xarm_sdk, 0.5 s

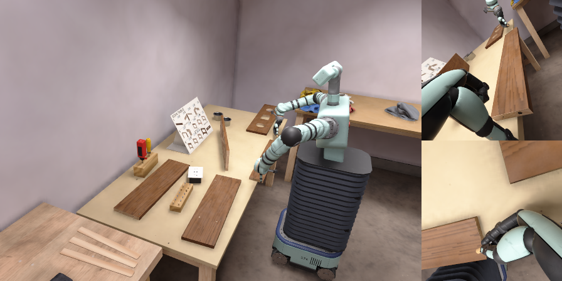R 383 -311 783, -33 85 -41, 31 -31 -90, 0, tips 14 35 103, 18 45 105, 3 44 105. L 370 286 793, 1 -27 -96, -44 87 -25, 36, tips 13 14 102, 17 -35 54, 5 -33 54. Base. Camera 116 1752 1787, 32 -82 -47, -92 -38 4
right.set_servo_cartesian([383.5, -311.0, 783.3, -114.6, -9.6, 25.3])
right.set_gripper_position(0)
right.move_thumb(13.7, 35.4, 103.2)
right.move_index(18.3, 44.7, 104.8)
right.move_middle(3.2, 44.4, 105.3)
left.set_servo_cartesian([370.2, 285.9, 792.6, -165.7, -6.3, -154.9])
left.set_gripper_position(377)
left.move_thumb(13.1, 14.1, 101.9)
left.move_index(16.9, -35.0, 53.8)
left.move_middle(4.6, -33.5, 53.6)
base.move(0.0, 0.0, 0.0)

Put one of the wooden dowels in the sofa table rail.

right.set_servo_cartesian([356.4, -324.4, 770.0, -107.0, 3.8, 9.0])
right.move_thumb(13.4, 41.8, 100.7)
right.move_index(17.6, 40.3, 103.2)
right.move_middle(3.7, 40.5, 103.5)
left.set_servo_cartesian([340.6, 297.3, 754.4, -165.3, -7.3, -166.0])
left.set_gripper_position(378)
left.move_thumb(13.0, 13.7, 102.3)
left.move_index(16.8, -34.4, 54.2)
left.move_middle(4.5, -33.5, 54.2)
